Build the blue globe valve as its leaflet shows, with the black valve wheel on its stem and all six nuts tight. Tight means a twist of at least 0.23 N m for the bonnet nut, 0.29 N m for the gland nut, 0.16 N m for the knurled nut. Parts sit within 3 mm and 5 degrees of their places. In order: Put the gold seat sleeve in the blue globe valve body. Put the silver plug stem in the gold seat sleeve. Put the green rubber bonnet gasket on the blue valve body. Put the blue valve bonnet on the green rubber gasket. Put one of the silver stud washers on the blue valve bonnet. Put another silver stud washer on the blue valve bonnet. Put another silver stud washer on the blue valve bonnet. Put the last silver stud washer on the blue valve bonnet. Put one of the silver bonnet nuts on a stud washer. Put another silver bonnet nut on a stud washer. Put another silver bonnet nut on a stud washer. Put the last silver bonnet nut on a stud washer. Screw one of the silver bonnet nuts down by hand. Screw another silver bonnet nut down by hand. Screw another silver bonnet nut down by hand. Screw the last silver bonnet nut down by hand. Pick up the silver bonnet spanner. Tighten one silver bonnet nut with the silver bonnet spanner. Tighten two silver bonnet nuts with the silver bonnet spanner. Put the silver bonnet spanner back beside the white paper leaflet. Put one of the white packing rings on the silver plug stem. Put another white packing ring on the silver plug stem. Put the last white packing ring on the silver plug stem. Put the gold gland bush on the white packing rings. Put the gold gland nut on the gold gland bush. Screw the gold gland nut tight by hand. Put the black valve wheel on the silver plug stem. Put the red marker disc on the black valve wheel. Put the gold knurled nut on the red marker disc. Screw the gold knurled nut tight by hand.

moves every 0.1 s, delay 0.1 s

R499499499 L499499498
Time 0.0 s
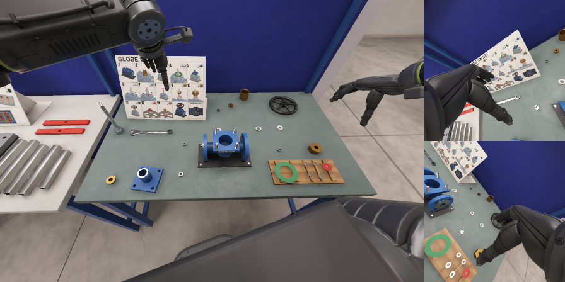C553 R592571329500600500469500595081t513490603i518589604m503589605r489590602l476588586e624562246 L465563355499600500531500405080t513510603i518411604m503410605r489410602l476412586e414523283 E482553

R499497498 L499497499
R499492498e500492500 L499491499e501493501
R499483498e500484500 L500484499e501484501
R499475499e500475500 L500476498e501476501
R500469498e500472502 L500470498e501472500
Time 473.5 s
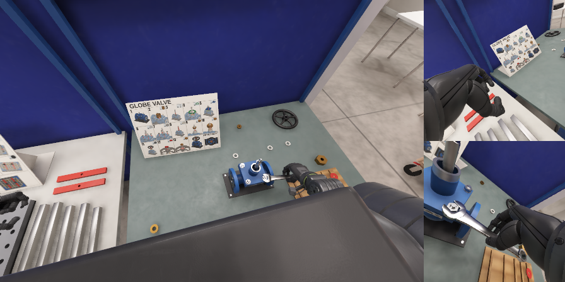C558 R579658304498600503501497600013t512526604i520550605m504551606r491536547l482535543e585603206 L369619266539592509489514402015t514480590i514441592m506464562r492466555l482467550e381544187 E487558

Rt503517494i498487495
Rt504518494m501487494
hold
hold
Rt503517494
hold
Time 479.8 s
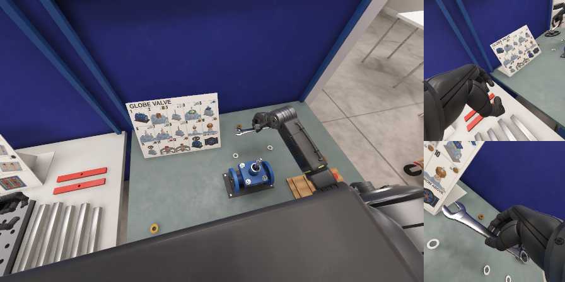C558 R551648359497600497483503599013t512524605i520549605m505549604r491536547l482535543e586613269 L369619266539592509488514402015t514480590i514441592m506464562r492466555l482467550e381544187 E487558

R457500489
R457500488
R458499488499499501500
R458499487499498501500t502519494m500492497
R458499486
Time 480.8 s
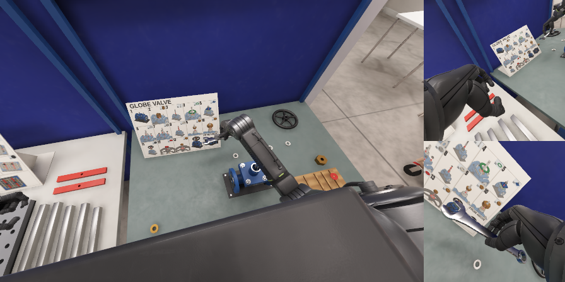C558 R513648349496600496479503598013t512524605i521549605m506550605r491536547l482535543e565621270 L369619266539592509488514402015t514480590i514441592m506464562r492466555l482467550e381544187 E487558

R461500481t502514496i498493497m499494497e484501505
R462500481500498501500t502513496e493497512
R465500482m499495498e495496513
R470500484t502514496e494497512
R475500486499499501500t502518495i498491497m500494498e494497511
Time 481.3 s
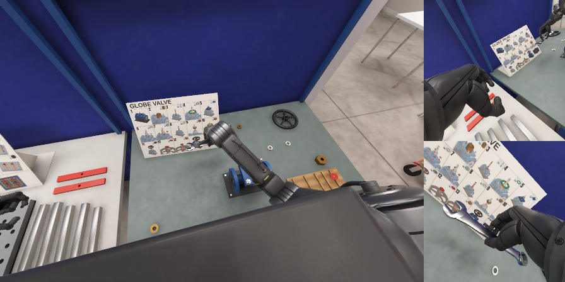C558 R495648341496600495476504597013t513523605i520549605m505549605r491536547l482535543e559621272 L370619266539592509489514402015t514480590i514441592m506464562r492466555l482467550e382544187 E487558

R481499490t502520494i498490496m500492497e494498509
R487499492m500492496
R491499494500499500500t501518494
R494500496t501517495i499490496m500493497e490502494
R497500497t501516495i499491496e489503492
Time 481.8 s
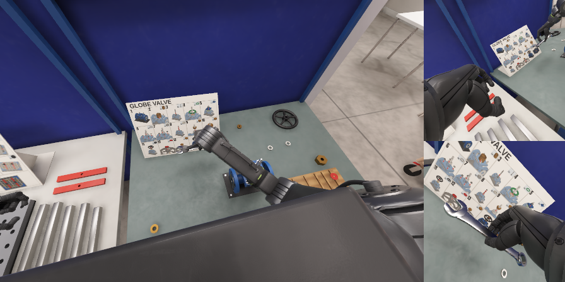C558 R486648337496600495475504597013t513524605i519549605m505549605r491536547l482535543e556621275 L370618266539592509488514402015t514480590i514441592m506464562r492466555l482467550e382544187 E487558

R498500498m500494497e491503493
R500499498t501515495i498492497
hold
Rt502517495m499493497
Rt502519494i498490496m499492496
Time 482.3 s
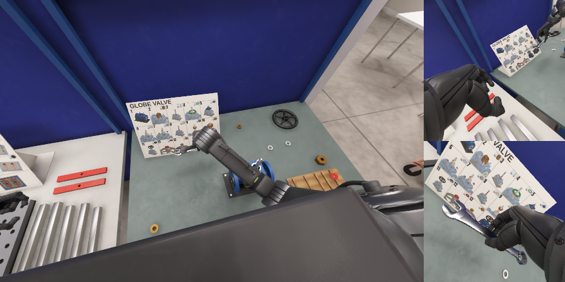C558 R485649336496600495475504597013t513524605i520549605m506549605r491536547l482535543e553622273 L370618266539592509488514402015t514480590i514441592m506464562r492466555l482467550e382544187 E487558

Rt502521493i498489496
hold
hold
hold
hold
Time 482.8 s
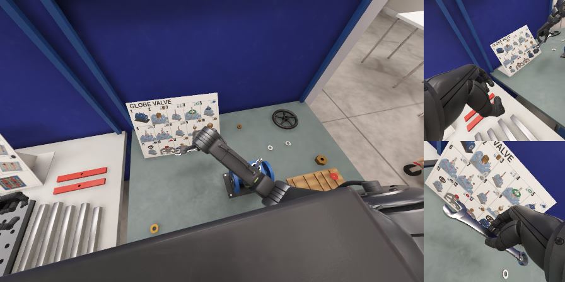C558 R485649336496600495475504597013t513524605i520549605m505549605r491536547l482535543e553622273 L370618266539592509489514402015t514480590i514441592m506464562r492466555l482467550e382544187 E487558

R501498499t502520494m500492497e492502492
R501498498e490503490
Rt502519494i499490496m500493497
Rt502517495i499491497
Rt501515496i498492497m499493497
Rt501514496i498493497m499494497
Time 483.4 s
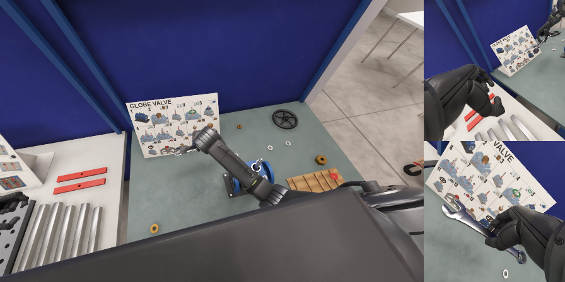C558 R485648336496600494475504597013t513524605i521549605m506550605r491536547l482535543e551622270 L370619266539592509489514402015t514480590i514441592m506464562r492466555l482467550e382544187 E487558

Rt501513497i499494498m499495498
R501503499t501512497m500496498e499504501 L501503499e500504501
R501510499t501513496e499511501 L501510499e500511501
R501519499e499519500 L501519499e500520501
R501527500e499524499 L502527499e499526502
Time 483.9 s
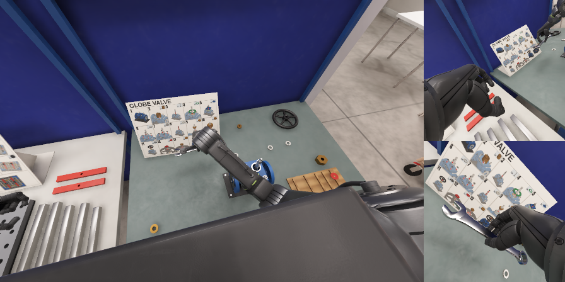C558 R485649336496600495475504597013t513524605i520549605m505550605r491536547l482535543e551622270 L369619266539592509489514402015t514480590i514441592m506464562r492466555l482467550e381544187 E487558

R501530500t502513496i498492497m500494497e500526499 L502530499e499528502
R501529499t502515496m500493497e500526500 L501529499e499528502
R501525499t502517495i498491496m499492497e500526500 L501526499e499527501
R502524499t502518495i498490496e499526500 L502524499e500526501
R502524499t502518494e499526500 L502524500e500526500
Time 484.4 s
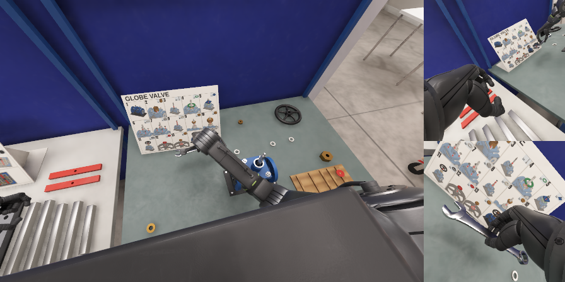C558 R485650336496600494475504597013t513524605i520549605m505550605r491536547l482535543e551622270 L370620266539592509488514402015t514480590i514441592m506464562r492466555l482467550e381545187 E487558

R501525499e499526500 L501525500e500526501
R501525500m500493497e499526501 L501525499e500526501
R501521500e499526502 L501521499e501525499
R501513499t501517495i498491497e499520502 L501513499e501519498
R501505499
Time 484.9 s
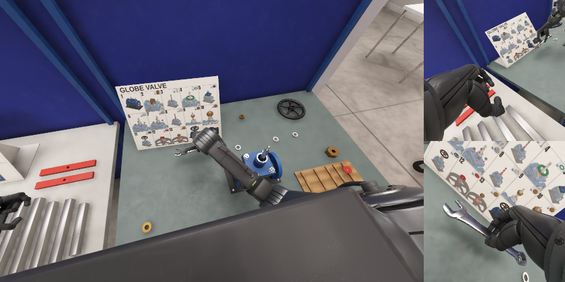C558 R485650336496600494475504597013t513524605i520549605m504549605r491536547l482535543e551622270 L370620266539592509489514402015t514480590i514441592m506464562r492466555l482467550e381544187 E487558

hold
L502500499
Rt502516495m500494497
Rt502515496
Rt501515496i499492497
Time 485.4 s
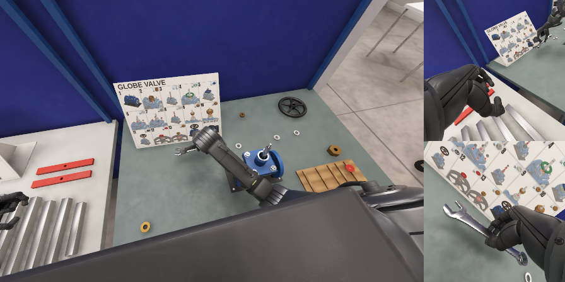C558 R485648336496600495475504597013t513524605i519549605m505549605r491536547l482535543e551622270 L370619266539592509488514402015t514480590i514441592m506464562r492466555l482467550e382544187 E487558

hold
hold
hold
Rt501515496m500495498
hold
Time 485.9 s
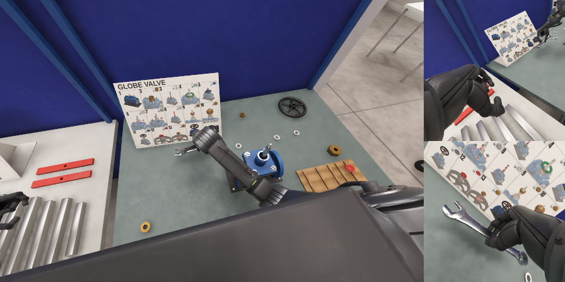C558 R485649336496600495475504597013t512523605i520549605m505549605r491536547l482535543e551622270 L370619266539592509488514402015t514480590i514441592m506464562r492466555l482467550e382544187 E487558

Rt501514496
hold
hold
hold
hold
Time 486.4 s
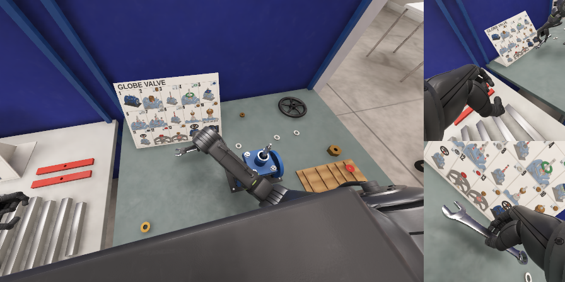C558 R485649336496600495475504597013t512523605i520549605m505550605r491536547l482535543e551622270 L370619266539592509489514402015t514480590i514441592m506464562r492466555l482467550e382544187 E487558

hold
hold
hold
R496501498500499500500
R490503496500498500500
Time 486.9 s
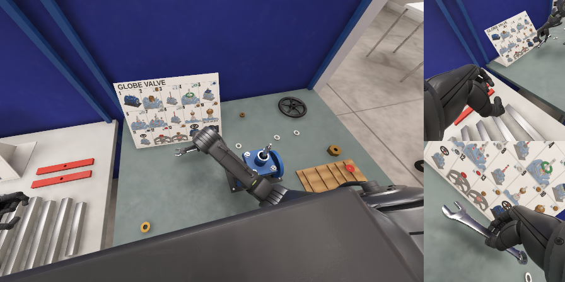C558 R485649336496600494475504597013t512523605i520549605m505550605r491536547l482535543e551622270 L370619266539592509489514402015t514480590i514441592m506464562r492466555l482467550e382544187 E487558

R483505493501496500500
R477506492501495500500
R473507491501493500500
R471507490501493500500
R471508489501493500500
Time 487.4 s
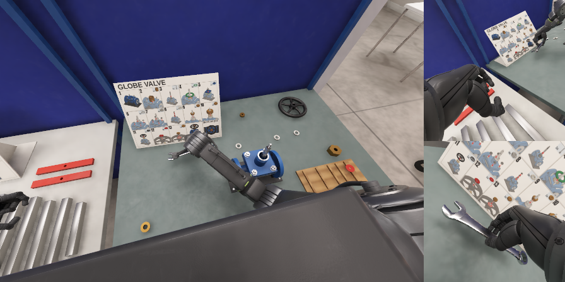C558 R476652333497600495468504595013t512523605i520549605m505550605r491536547l482535543e547622270 L370619266539592509489514402015t514480590i514441592m506464562r492466555l482467550e382544187 E487558

R471509489501493501500
R471509489501493501500
R471508490501493501500e487496508
R473509491501495500500e490495514
R478511492e493494516
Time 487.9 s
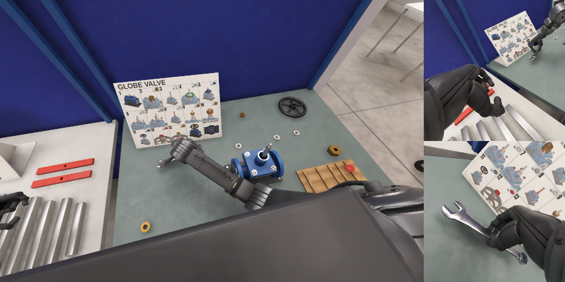C558 R462656329497600496458502591013t512523605i520549605m505550605r491536547l482535543e539621271 L370619266539592509489514402015t514480590i514441592m506464562r492466555l482467550e382544187 E487558

R486513495e496495512
R493513497e499496508
R498512498500500501500e500498504
R500510499
hold
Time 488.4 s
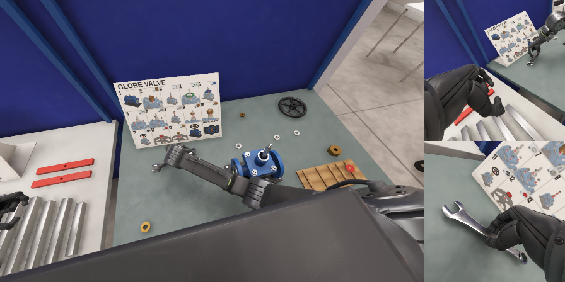C558 R457662327498600497457502590013t512523605i520549605m505550605r491536547l482535543e538619276 L370619266539592509489514402015t514480590i514441592m506464562r492466555l482467550e382544187 E487558

R501502499t502510497i499495498m500496498
R501500499t501503499i500498499m500499499
Rt500499500i500501500m500501500
Ri500501500
Rt500499500i500502500m500502500
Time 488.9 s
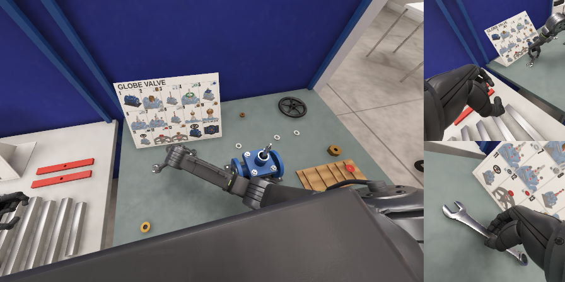C558 R457663327497600497457502590016t513521605i520550605m505550605r491536547l482535543e538619276 L370619266539592509489514402015t514480590i514441592m506464562r492466555l482467550e382544187 E487558

Rt500498500i500503500m500503500
Rt500495499i500507500m500508500r500499501l500499501
Rt500497499i500507500r500498503l500500502
Rt500500499r500499505l500499503
Rt500502500l501497503
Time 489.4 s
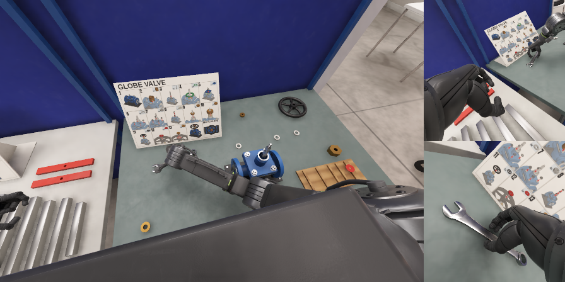C558 R457663327497600497457502590027t512518604i520557605m505558605r492534549l481535544e538619276 L370619266539592509489514402015t514480590i514441592m506464562r492466555l482467550e382544187 E487558

Rr500500502l501498504
Rr500500502
Rl500500502
Rr500500502
Rm501501501r500500502l500500501
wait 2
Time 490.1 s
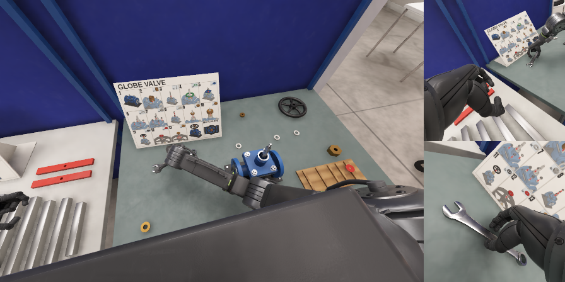C558 R457663327497600497457502590026t513520604i520559605m506558605r492534555l482533549e538619276 L370619266539592509489514402015t514480590i514441592m506464562r492466555l482467550e382544187 E487558

R501496499e499496501 L501495499e500497500
R501490499e499490501 L501489499e500490500
R501481500e499482501 L501481499e500482500
R501473500e499477501 L502473499e500477500
R501468499e499475501 L502468499e501474499
R501470499m499499499e499475500 L501470499e500475499
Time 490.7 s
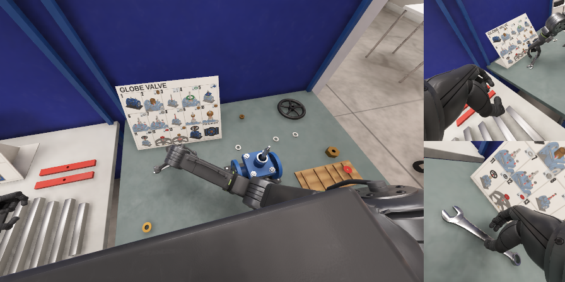C558 R457662327497600497457502590027t513520604i520559605m506559606r492534555l482533550e538619276 L370618266539592509489514402015t514480590i514441592m506464562r492466555l482467550e382544186 E487558

R501473499e499475500 L501472500e500476500
R501475499e499475500 L501474500e499476501
R501475499e499475500 L501475500e499475501
R501475500e499475500 L502475499e499475501
R501476500e499475500 L502476499e499476501
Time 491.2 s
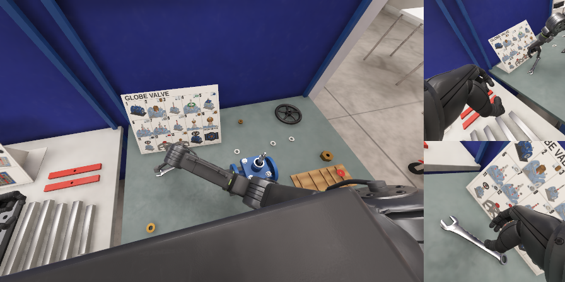C558 R457661327497600497457502590026t513520604i520559605m505558605r492534555l482533550e538619276 L370617266539592509489514402015t514480590i514441592m506464562r492466555l482467550e382543186 E487558

R501476499e499475500 L502475499e499476501
R501474499e499475500 L501474499e500476501
R501475499e499475500 L501474499e499476501
R501478499e499475500 L501478499e499477502
R501484499e499478500 L501484499e498481503
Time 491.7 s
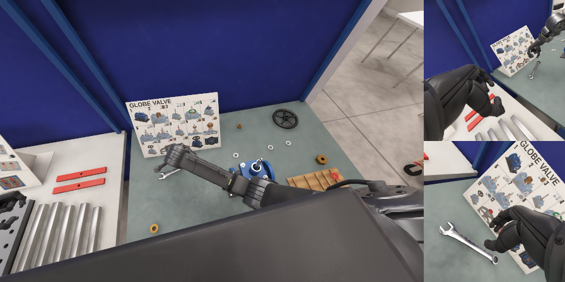C558 R457661327497600497457502590026t513520604i520559605m505558605r492534555l482533550e538619276 L370617266539592509488514402015t514480590i514441592m506464562r492466555l482467550e382543186 E487558

Re499487500
hold
hold
hold
hold
R502484500500499501500
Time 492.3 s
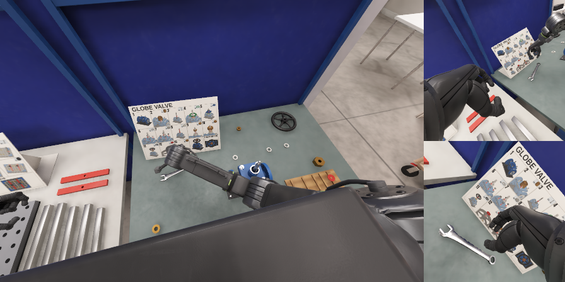C558 R457663327497600497457502590026t513520604i520559605m505558605r492534555l482533550e538619276 L370619266539592509488514402015t514480590i514441592m506464562r492466555l482467550e382544187 E487558

R503469499500499503500
R506452499500498505500
R512444499500498506500
R525443499499498506500e526497514
R538449498499497506500e551485536
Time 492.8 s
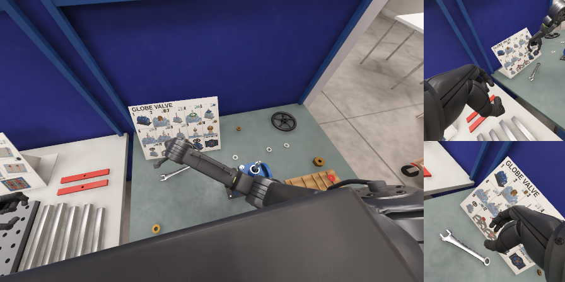C558 R458649327492600497455500589026t513520604i520559605m505558605r492534555l482533550e541619277 L370618266539592509489514402015t514480590i514441592m506464562r492466555l482467550e382544187 E487558

R552462498499497506500e569479538
R562475497499497506500e577478525
R567485496498497506500e577482504
R569490496498497506500e576482491 L502499499
R568492495498497506500e576477483
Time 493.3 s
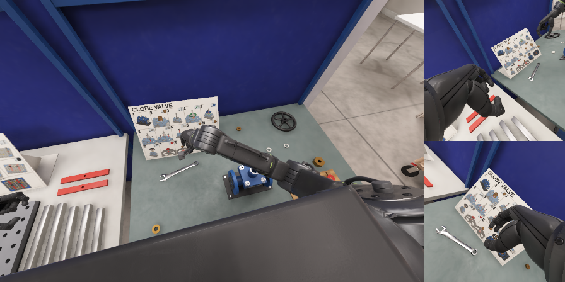C558 R479633326483598496452495588026t513520604i520559605m505558605r492534555l482533550e568613286 L370619266539592509488514402015t514480590i514441592m506464562r492466555l482467550e381544186 E487558

R569493496499498507500e576469479
R569493497499498507500
R569494497499498506500
R569493497499497506500
R569493496499497506500
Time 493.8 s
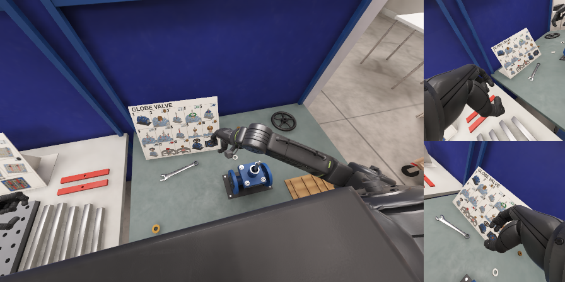C558 R508630325473596494450492586026t513520604i520559605m505558605r492534555l482533550e601598277 L369618266539592509488514402015t514480590i514441592m506464562r492466555l482467550e381544187 E487558

R569493496499498507500
R568493497499498507500
R567493498500498506500
R566492498500498505500
R566492496499498504500
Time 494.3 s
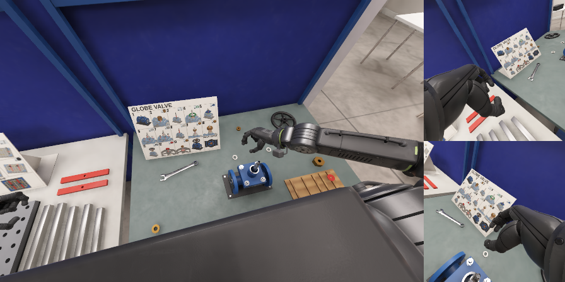C558 R538627324464593492448487584026t513520604i520559605m505558605r492534555l482533550e623559271 L369618266539592509488514402015t514480590i514441592m506464562r492466555l482467550e381544187 E487558

R567492495e494431498
R569492494e490445499
R568493495e489455501
R568493496e490467501
R567495496
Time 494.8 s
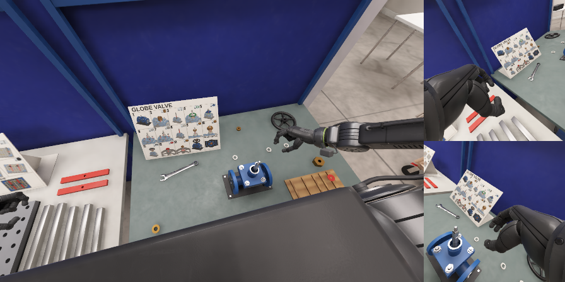C558 R567624322461592491447485583026t513520604i520559605m505558605r492534555l482533550e621528271 L369619266539592509489514402015t514480590i514441592m506464562r492466555l482467550e381544187 E487558

R567500497
R564508496
R557525497
R546540497
R530550498
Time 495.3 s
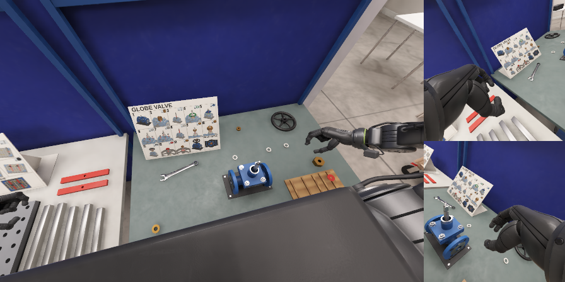C558 R595625321461592491447485583026t513520604i520559605m505558605r492534555l482533550e620525272 L369619266539592509489514402015t514480590i514441592m506464562r492466555l482467550e381544187 E487558

R516552498500500499500
R506547498
R501538498
R499523499
hold
